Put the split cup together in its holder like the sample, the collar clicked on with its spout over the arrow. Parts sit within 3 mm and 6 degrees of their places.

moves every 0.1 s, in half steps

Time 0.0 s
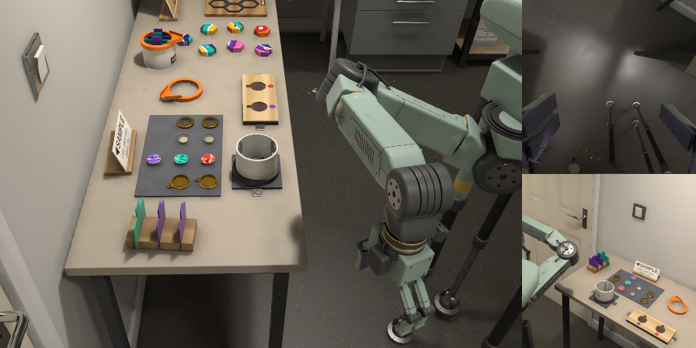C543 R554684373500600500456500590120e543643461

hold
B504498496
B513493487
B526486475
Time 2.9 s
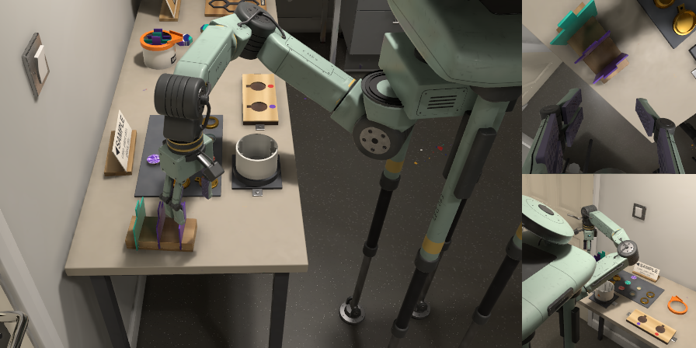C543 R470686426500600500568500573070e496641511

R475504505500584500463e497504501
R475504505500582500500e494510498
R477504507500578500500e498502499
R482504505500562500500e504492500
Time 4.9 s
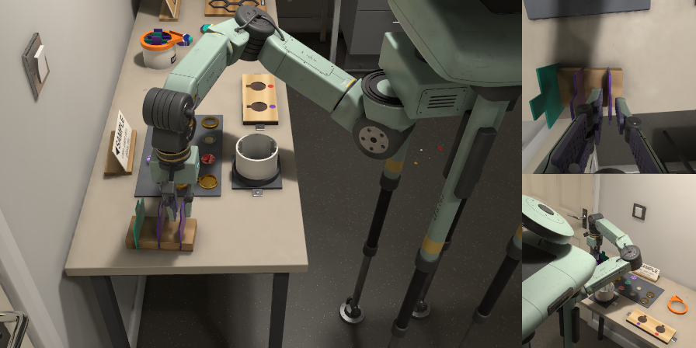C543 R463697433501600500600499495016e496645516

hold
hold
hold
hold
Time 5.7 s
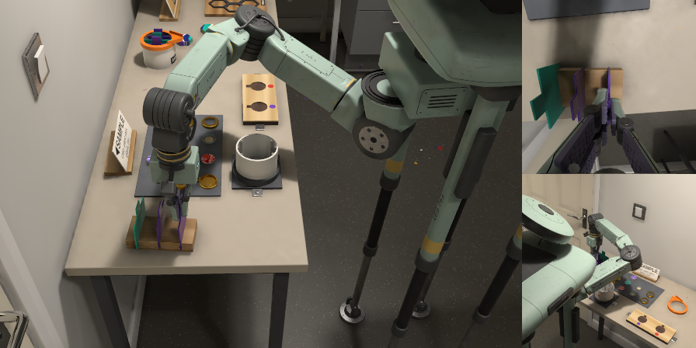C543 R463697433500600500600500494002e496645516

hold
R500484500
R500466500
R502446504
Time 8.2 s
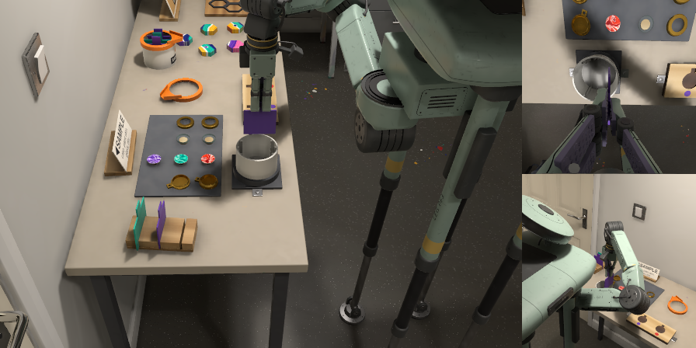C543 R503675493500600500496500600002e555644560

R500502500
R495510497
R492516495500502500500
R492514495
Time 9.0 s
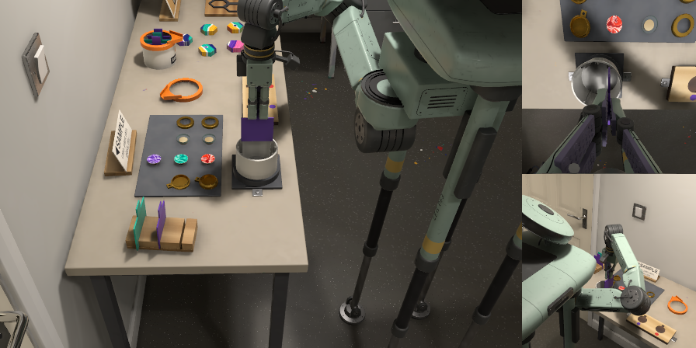C543 R502680492500600500497500600002e554646560

R500536500
R500546500e503518507
R500554500e505520508
R500550500
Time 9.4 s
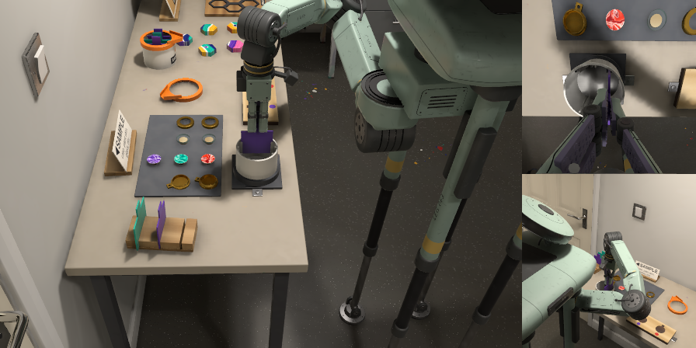C543 R502690492501600500497500600002e554650562

R500542500
R500532500
R500520500
R500510500
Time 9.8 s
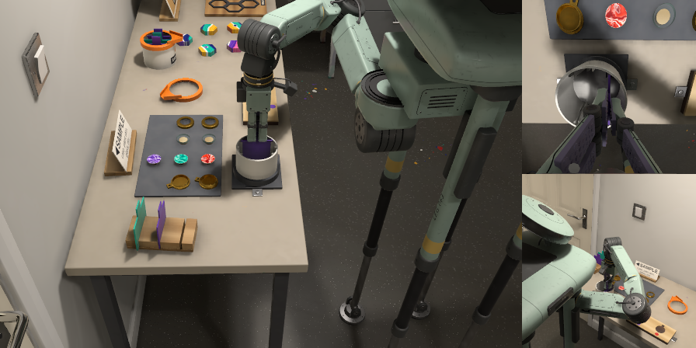C543 R502696492500600500497500600002e554654563

R500502500500500500510
R500500500500500500506
hold
hold
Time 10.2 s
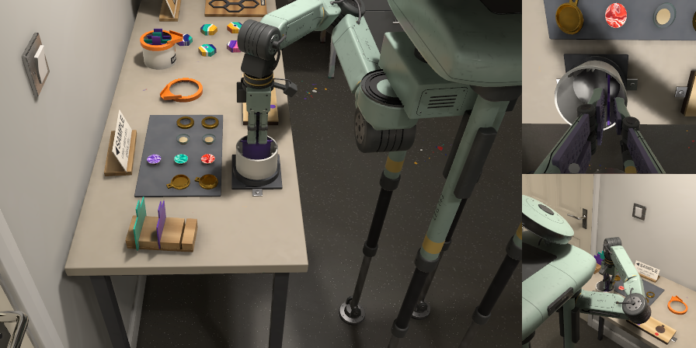C543 R502696492500600500497500600012e554654563

hold
hold
R500482500
R499464497500502500516
R491448487500510500500
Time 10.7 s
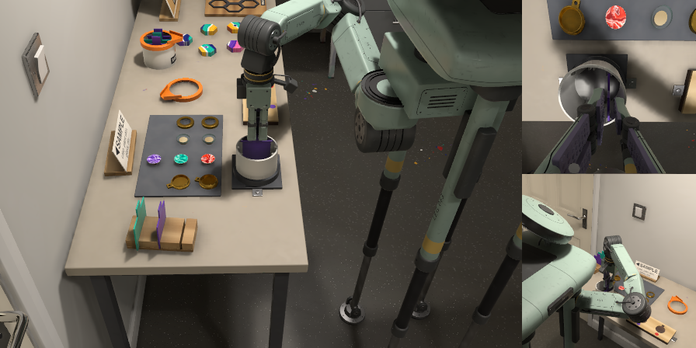C543 R502694492500600500497500600012e554652562

R480446473500520500500e477442473
R457464449500538500500e452432460
R439486425500556500500e416446449
R430500413500566500500e394470444
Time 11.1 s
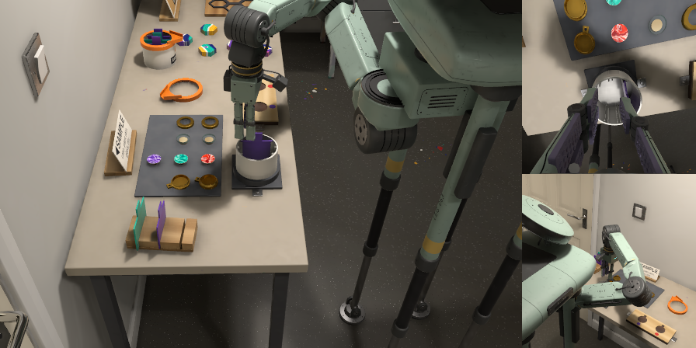C543 R494685482500600500523500597028e543640555

R426504408500570500500e380494440
R426504408499570502500e386502434
R428504409499568502500e397506432
R428502409501570503500e402508423
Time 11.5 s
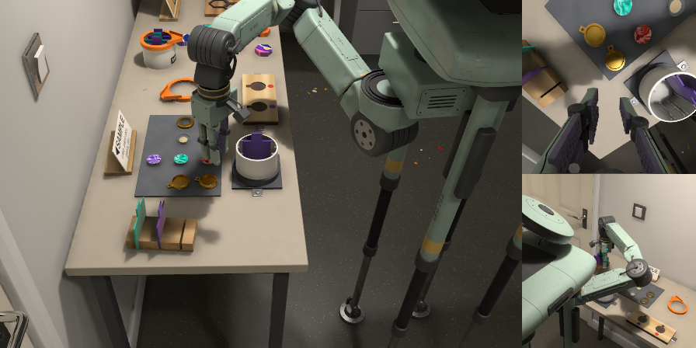C543 R478685462501600500567499574028e519639541

R429504410501568503500e413506421
R426504408499570502500e419508415
R426504408499568502500e428510411
R427504410499568502500e442500408
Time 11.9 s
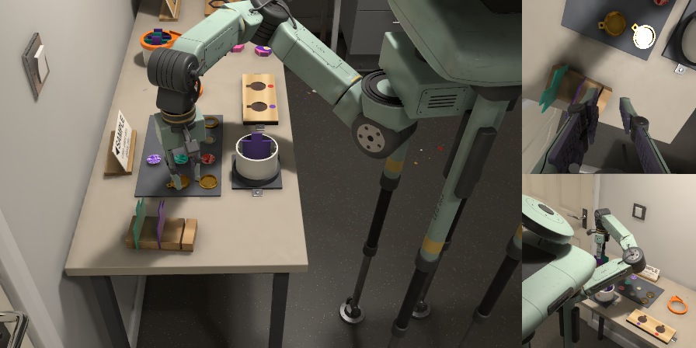C543 R463686443501600501594499533028e502640523

R432504416499564502500e451504414
R450502437498548503500e459518434
R468504458499532502500e473518457
R481502481499516502500
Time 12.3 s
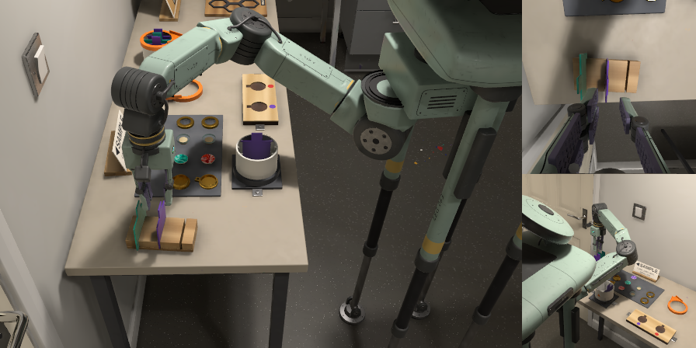C543 R453686430501600500600499499028e493642507

R493500493
hold
hold
R501512510500502500497
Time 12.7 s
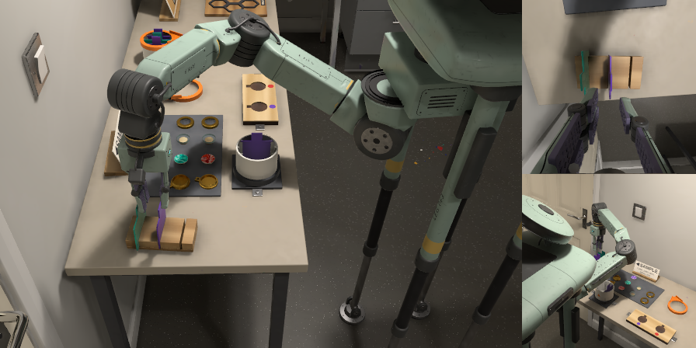C543 R451686428500600500600500495028e493642507

R501524520
R503538525500500500488
R503544521500500500500
R501542513
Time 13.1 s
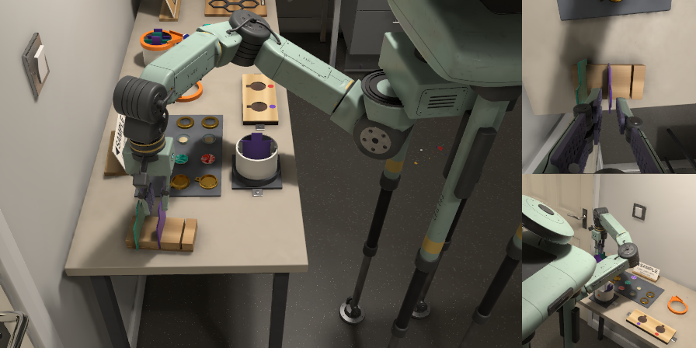C543 R452693432500600500600500494016e494645512

R501532506
R500518500
R500506500
hold
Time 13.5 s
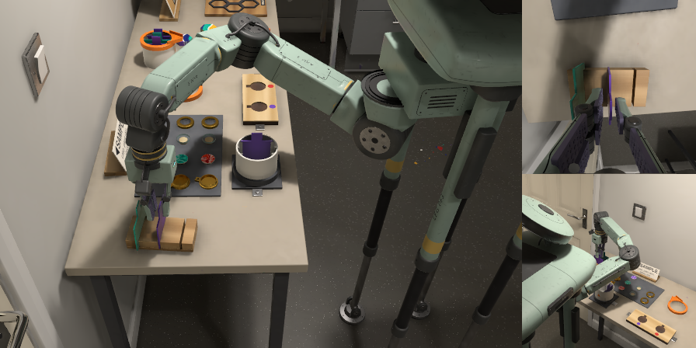C543 R452698433500600500600500494016e493647513

R500500500500500500484
hold
hold
hold
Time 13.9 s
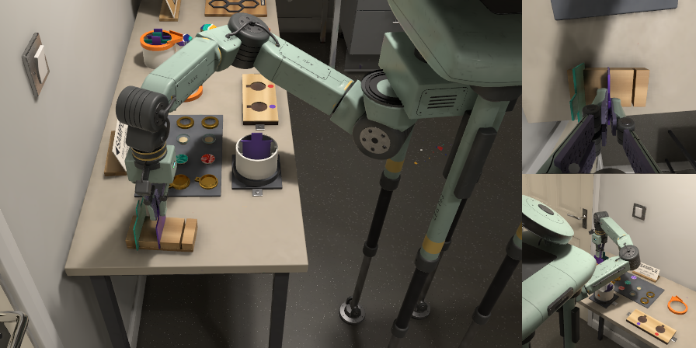C543 R452698433500600500600500494003e493647513

hold
hold
hold
hold
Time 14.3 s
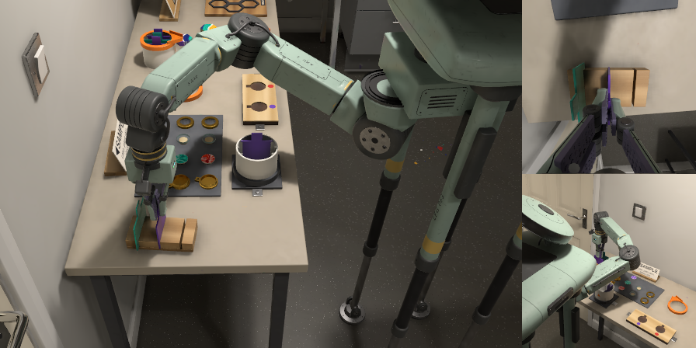C543 R452698433500600500600500494002e493647513

hold
hold
R500484500
R502466501
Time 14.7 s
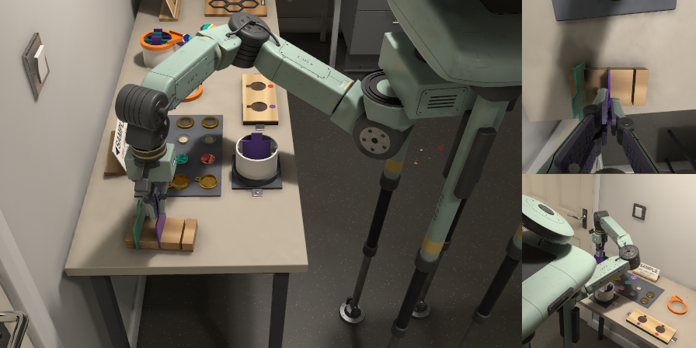C543 R452697433500600500600500494002e493647513

R503444502
R507428507
R520414517502494501500
R531412529502486501500
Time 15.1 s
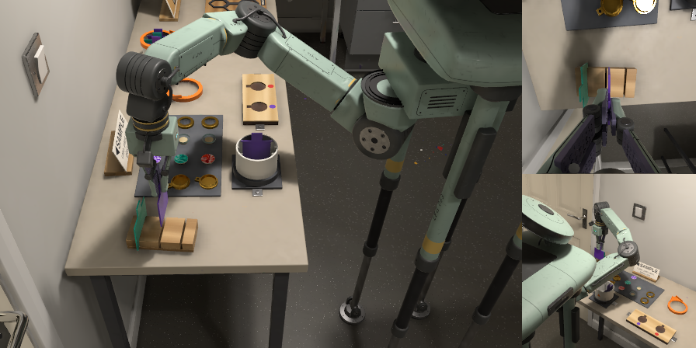C543 R454682435500600500600500496002e496641512

R546424546500466500500
R560444558501448498500
R571470567501432498500
R578488571501422498500
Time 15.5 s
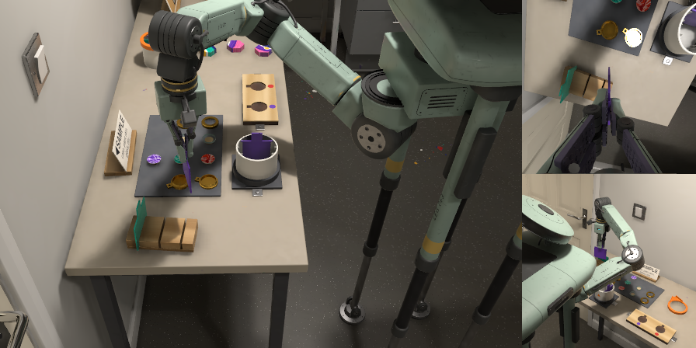C543 R468669448499600500593501536002e503638523

R579500574501418498500e544526576
R577502576502418497500e554518575
R577502573502420497500e565506570
R580502572501418498500e576504570
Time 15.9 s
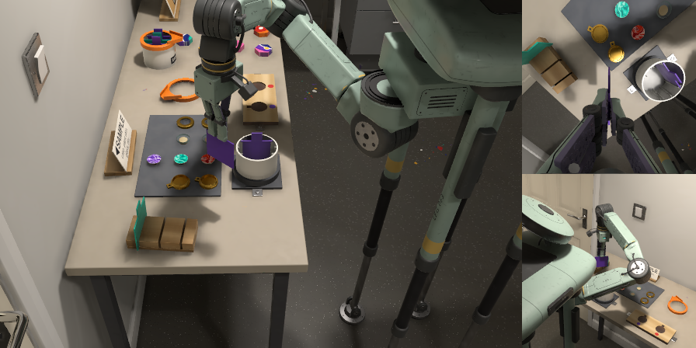C543 R482669462499600500563501578002e515643539

R578502571501418498500e584502566
R575502572502420497500e596494561
R566508564502428497500e594496553
R553518548499444497500e578504541
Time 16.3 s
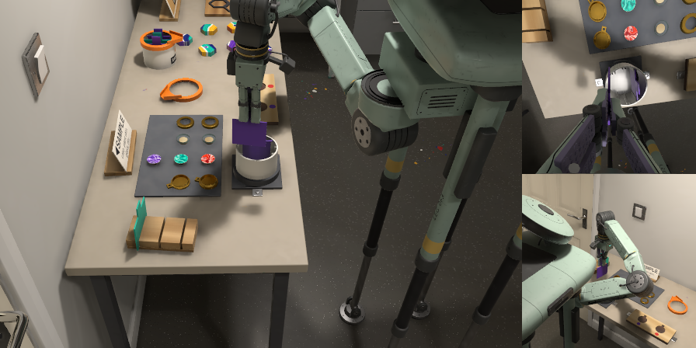C543 R499670477499600500507500600002e534642552

R534530529499466497500e561500527
R514532511501486498500e532500513
R503522502e508502505
Re501504503
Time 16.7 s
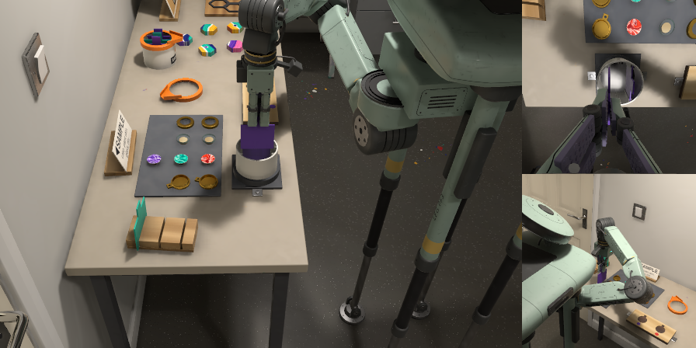C543 R502675480500600500497500600002e542643555

hold
hold
R501510498
R502520497
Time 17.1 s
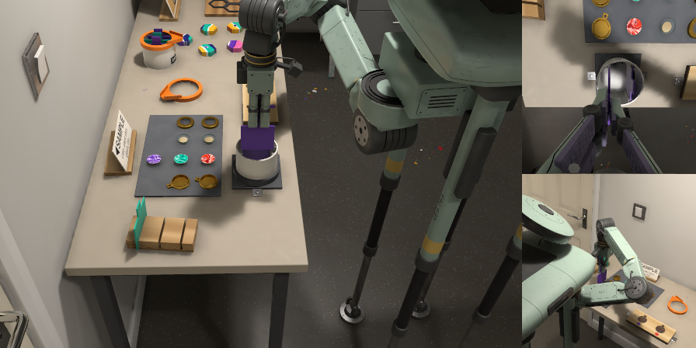C543 R502677480500600500497500600002e542643556

R501522498498500499500
R500520500
R500526500
R500536500
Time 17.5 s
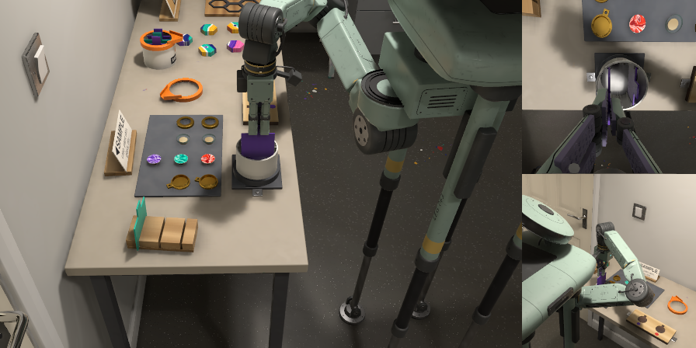C543 R502681480500600500497500600002e541646557

R500548500e503516507
R500554500
R500550500
R500542500
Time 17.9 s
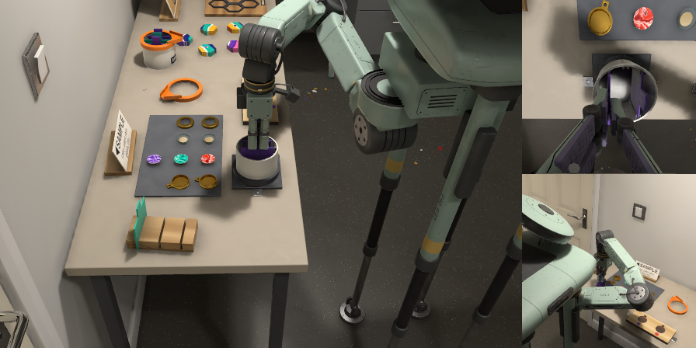C543 R502693480501600500497500600002e541650558

R500532500
R500520500
hold
R500502500500500500510
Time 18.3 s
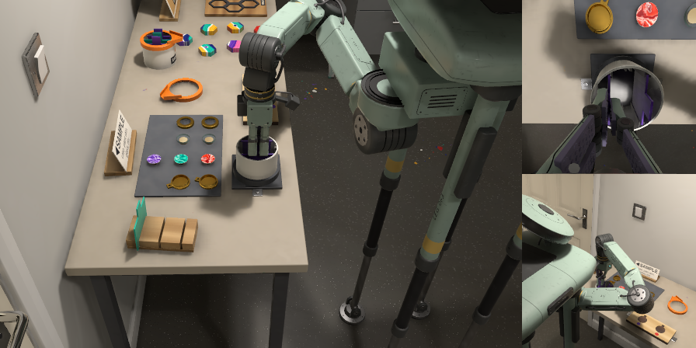C543 R502696480500600500497500600002e541653559

R500500500500500500506
hold
R500500500
hold
hold
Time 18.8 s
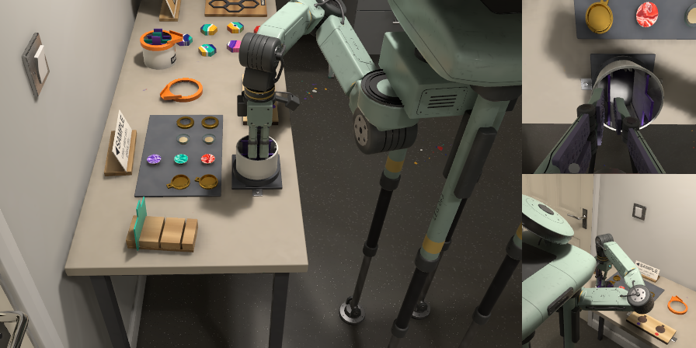C543 R502696480500600500497500600012e541653559

R500482500
R498464499500502500516
R488448490500508500500
R474446478500520500500e482446472
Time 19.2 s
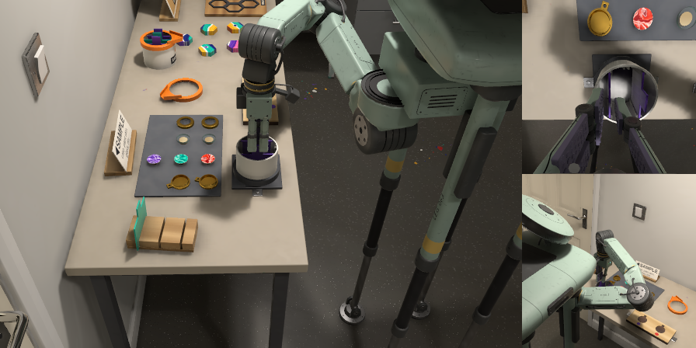C543 R502691479500600500498500600015e540650558

R449464458500538500500e467430455
R426484441502556501500e437444443
R415500432500566500500e406486440
R411504427499568502500e398506437
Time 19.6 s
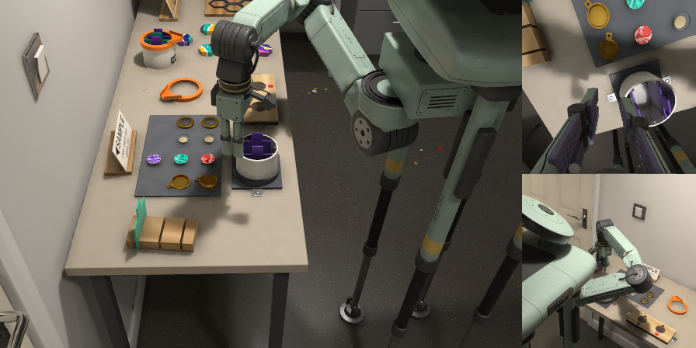C543 R487685468500600500535500594028e528640547

R411504427499570502500e401512432
R411504427499570502500e416502427
R411504427499568502500e423508424
R410504428501568503500e432502421
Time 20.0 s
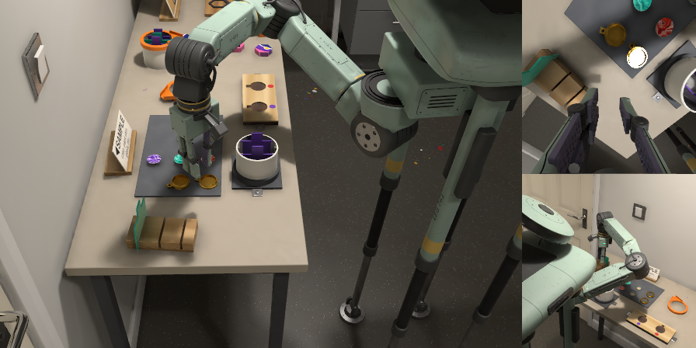C543 R469685452501600500576499565028e509641532

R410504426499570502500
R413502428499570502500e445500415
R414504431501568503500e444516412
R417506433501564503500e452514412
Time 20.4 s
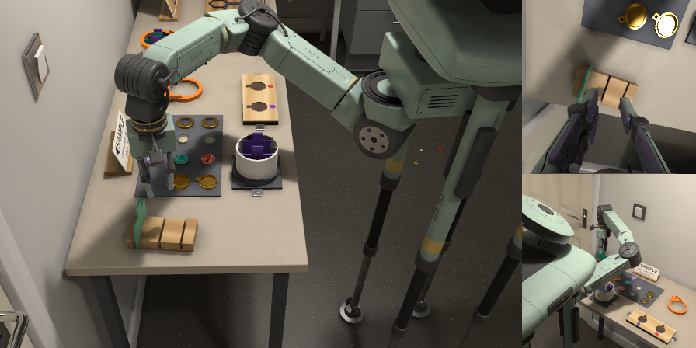C543 R450686437501600500598499520028e496641513

R436506447499550502500
R458502466499532502500
R479502484501516503500
hold
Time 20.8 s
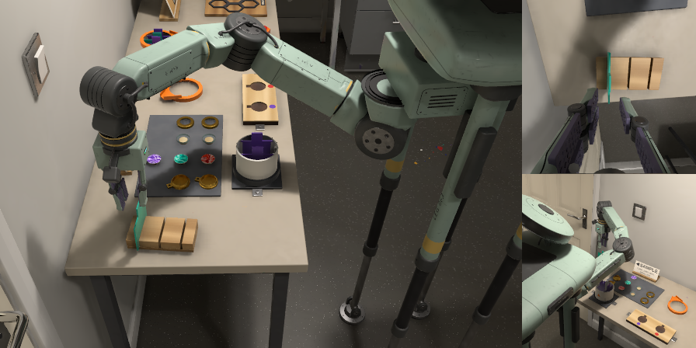C543 R440686429501600500600499494028e491642501

hold
hold
R501512510500500500497
R500524519500500500488
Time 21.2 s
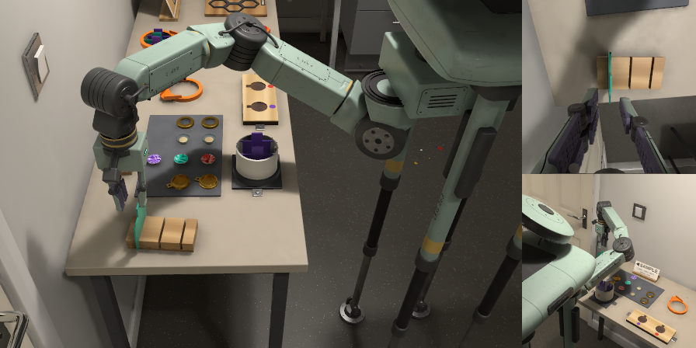C543 R440686429500600500600500494028e492642502

R501538524
R503544521
R501542513
R500532504
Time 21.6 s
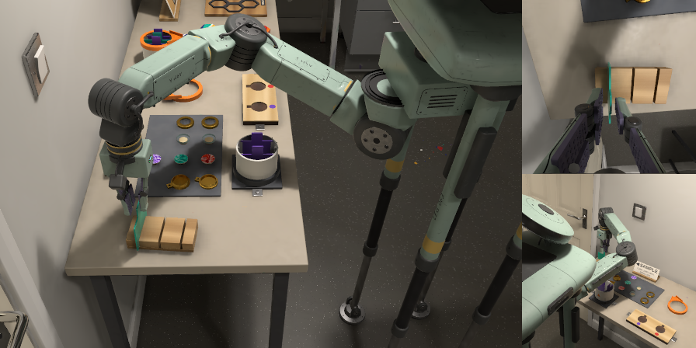C543 R441695434500600500600500494016e492646507

R500518500
hold
hold
R500500500498500499484
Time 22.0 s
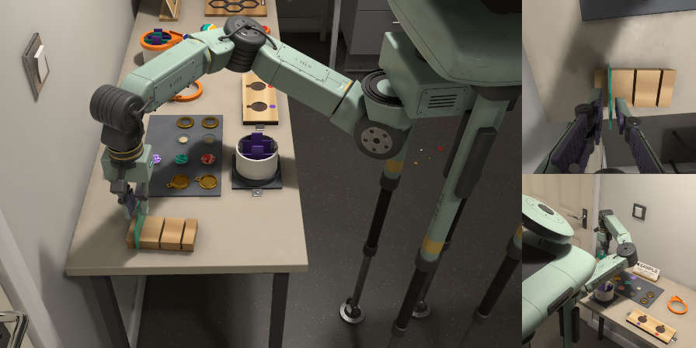C543 R441698434500600500600500494016e491647508

hold
hold
hold
hold
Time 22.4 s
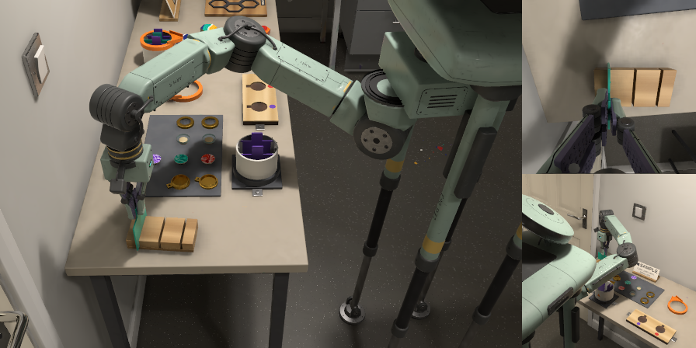C543 R441698434500600500600500494003e491647508

hold
hold
hold
hold
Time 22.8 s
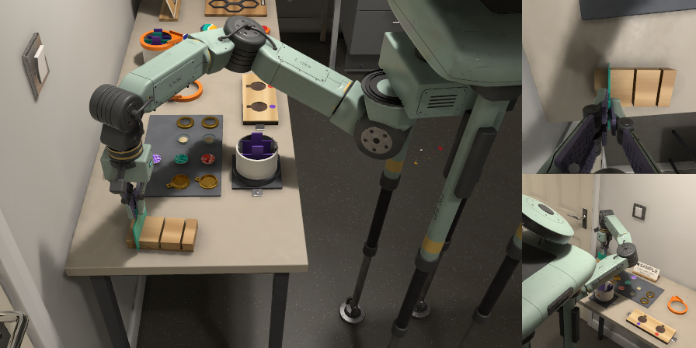C543 R441698434500600500600500494002e491647508

hold
R500484500
R502466501
R503446502
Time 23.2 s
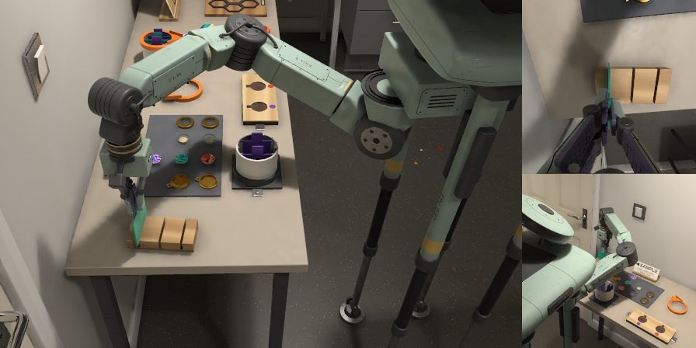C543 R441693434500600500600500494002e492646507

R507430507
R518416516502496501500
R530410527502488501500
R550420541500472500500
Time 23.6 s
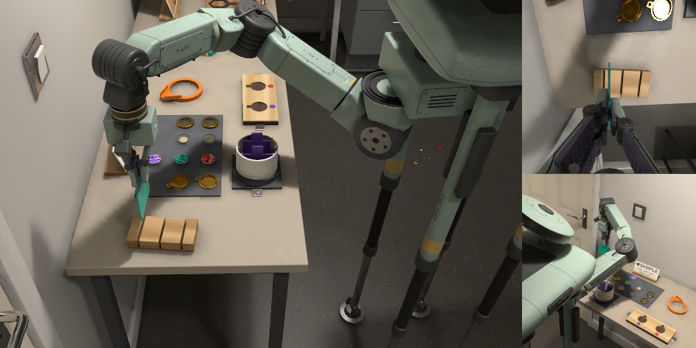C543 R446676438499600500600501500002e496638508

R564440555501458498500
R575468565501444498500
R580486568501434498500
R581498571499432497500
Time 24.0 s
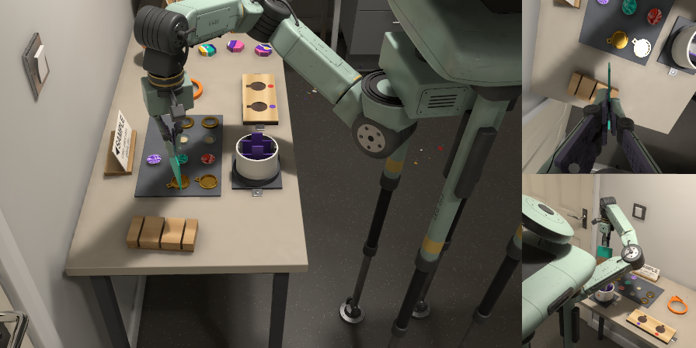C543 R459669450499600500594501535002e504637523

R581502571500432496500
R582502572501428498500e551524573
R582502572501428498500e566510571
R584502573501428498500e579502569
